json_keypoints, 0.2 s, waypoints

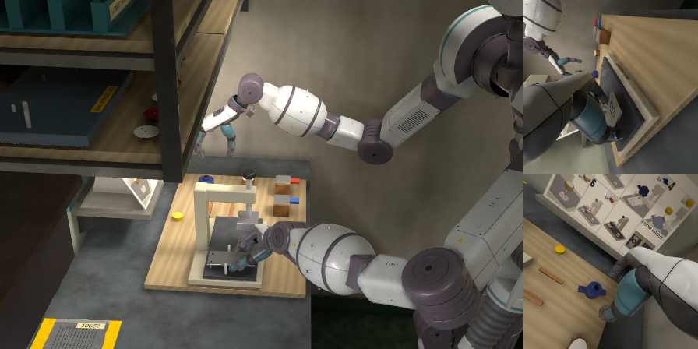R 699 -556 151, 0 0 -100, 99 -14 0, 72, tips 21 12 154, 30 105 155, 6 104 155. L 690 -84 81, 71 -19 -68, 25 97 0, 32, tips 22 -22 153, 21 -93 154, 8 -55 79. Base. Camera 864 1218 1137, -15 -84 -52, -99 17 2
{"right": {"points": [698.7, -556.1, 270.9, 653.1, -549.6, 150.9, 744.5, -563.0, 151.0], "thumb": [21.5, 11.7, 153.5], "index": [29.7, 104.5, 154.9], "middle": [5.9, 104.4, 154.5]}, "left": {"points": [604.9, -61.8, 161.8, 696.9, -58.9, 80.6, 683.7, -109.2, 80.5], "thumb": [21.9, -21.9, 153.2], "index": [21.5, -93.3, 154.4], "middle": [8.5, -55.3, 78.7]}, "base": [0.0, 0.0, 0.000]}

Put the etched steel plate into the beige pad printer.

{"right": {"points": [698.2, -556.1, 271.6, 652.5, -549.5, 151.5, 744.2, -563.0, 151.7], "thumb": [21.5, 11.6, 153.5], "index": [29.7, 104.4, 154.4], "middle": [5.9, 105.0, 154.5]}, "left": {"points": [609.0, -62.2, 160.7, 697.2, -66.3, 77.4, 687.9, -101.8, 77.4], "thumb": [24.3, -57.7, 144.0], "index": [26.5, -58.6, 145.3], "middle": [8.4, -55.3, 78.6]}, "base": [0.2, -0.2, 0.000]}
